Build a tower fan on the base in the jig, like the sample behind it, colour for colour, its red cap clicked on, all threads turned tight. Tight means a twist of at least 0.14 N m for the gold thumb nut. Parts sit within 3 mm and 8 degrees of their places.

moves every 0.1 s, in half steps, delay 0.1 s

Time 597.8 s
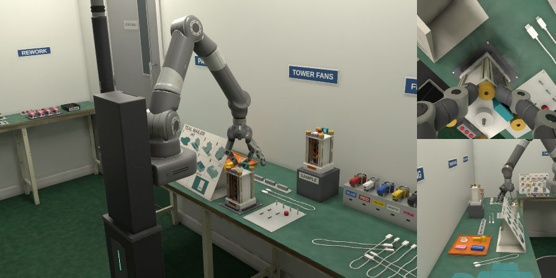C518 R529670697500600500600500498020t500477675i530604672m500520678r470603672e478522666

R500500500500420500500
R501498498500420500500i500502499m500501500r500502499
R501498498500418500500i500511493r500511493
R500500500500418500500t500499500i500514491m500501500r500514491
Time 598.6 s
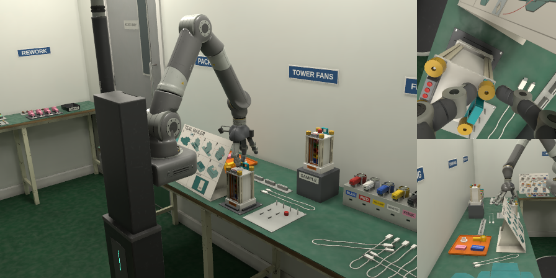C518 R529670697500600500544500590024t500475675i530617664m500522678r470621660e486521658

R500500500i500505496r500503497
Rt500503500i500504496m500496500r500505495
Rt500504500m500495500
R500500500499506502500i500502498
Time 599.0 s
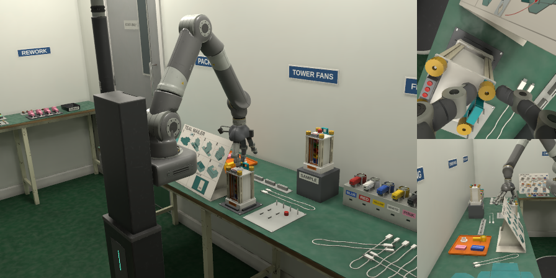C518 R529670697500600500543500590023t500476675i530623659m500522678r470619662e486521658

R500500500499534502500t500499500m500498499
R500500500500566500500t500502499i500498502m500493497r500504496
R500500500500580500500t500506497i500493506m500488495r500501500e477502524
R500500500500580500500t500509497i500493506m500485495r500496503
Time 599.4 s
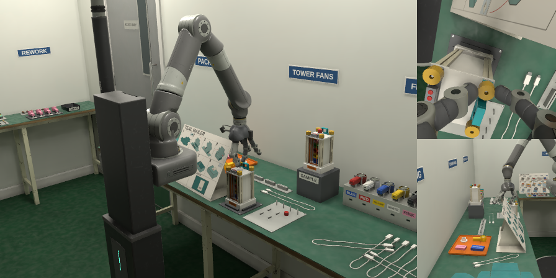C518 R529670697500600500566500575019t500477676i530624657m500519678r470619662e485521659

R500500500500580500500i500492506m500486495r500494505
R499500497500582500500i500492506r500492506
R498500499501582498500i500492506r500492506
R498498499500574500500i500492505r500493504
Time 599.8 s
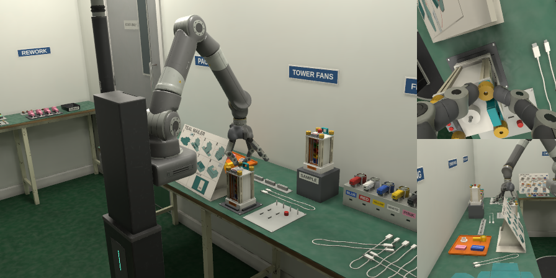C518 R529670697500600500595500530016t500478675i530616664m500518678r470615665e480522664

R500498500500544500500i500492505
R500500500500514500500i500492505r500498501
Ri500492505r500494503
Rt500507498i500492504m500489496r500493504
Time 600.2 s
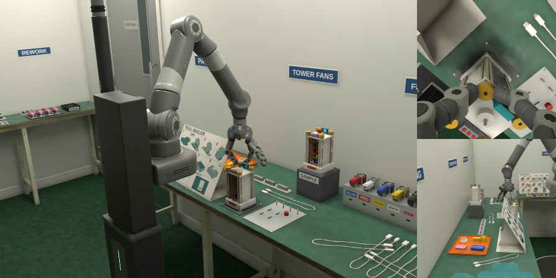C518 R529670697500600500599500486016t500478675i530605671m500518678r470606671e477522667

Rt500504499i500496502m500494498r500496502
Rt500501499i500502499m500498499r500503499
R500500500500494500500t500499500i500506497m500501500r500505497
R500500500500466500500t500498500m500502500
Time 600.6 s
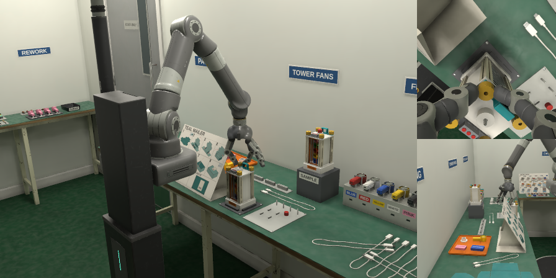C518 R529670697500600500599500487018t500478675i530600674m500519678r470602673e477522667

R500500500500434500500
R500500500500422500500
R500498500500420500500
R500498500500418500500
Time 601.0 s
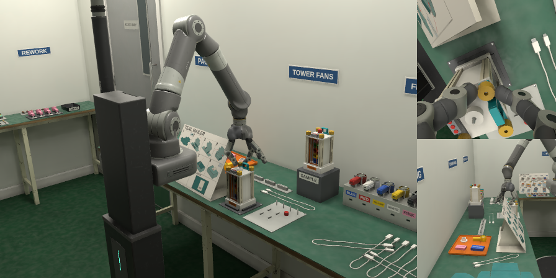C518 R528670697500600500596500528021t500476675i530604672m500521678r470606671e480522664

R501500498500418500500i500508495m500501500r500507495
R503500499500420500500i500510493r500510494
R500500500500426500500i500509494m500501500
R500500500500454500500i500508494m500501500r500507495
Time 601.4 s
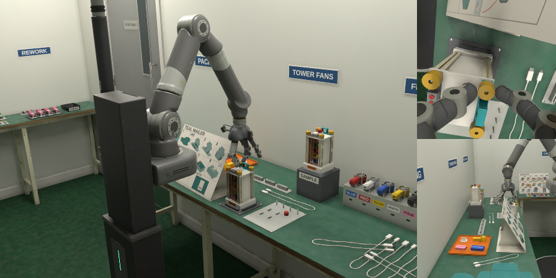C518 R529670697500600500561500579022t500476675i530610668m500521678r470612667e485521659

R500500500i500506495r500504496
Rt500499500i500507494r500505496
Ri500506495r500507494
Rt500503500i500506495m500496500r500509492
